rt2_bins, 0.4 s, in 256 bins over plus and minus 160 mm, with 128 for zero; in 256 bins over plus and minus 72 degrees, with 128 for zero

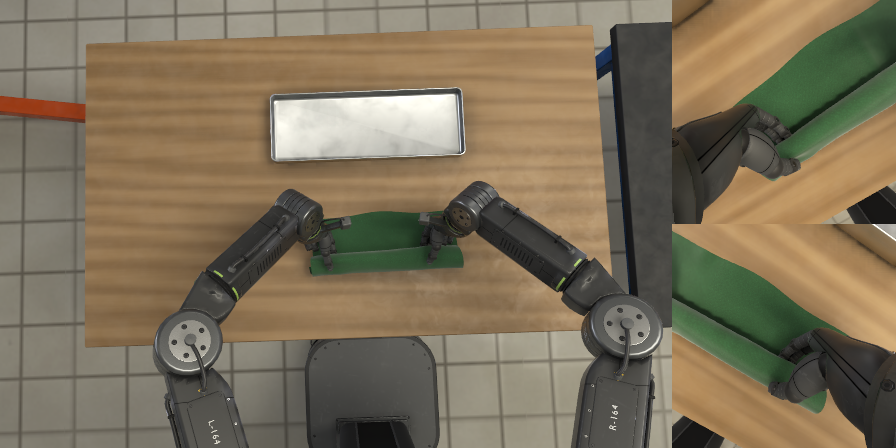R 482 -98 898, -79 23 -57, 59 -1 -81, 25, tips 12 21 104, 20 58 106, 5 59 106, -8 36 49, -18 34 44. L 478 110 892, -81 -22 -55, -56 1 83, 22, tips 12 -20 105, 21 -54 106, 6 -55 106, -9 -36 47, -18 -35 43. Base. Camera 473 90 1939, 8 0 -100, -4 -100 -1

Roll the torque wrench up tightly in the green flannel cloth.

0 122 124 136 127 71 128 105 128 121 128 128 133 128 128 134 128 128 127 131 128 128 129 128 128 128 128 128 128 233 128 128 128 128 128 128 127 129 127 128 128 128 128 128 128 128 128 128
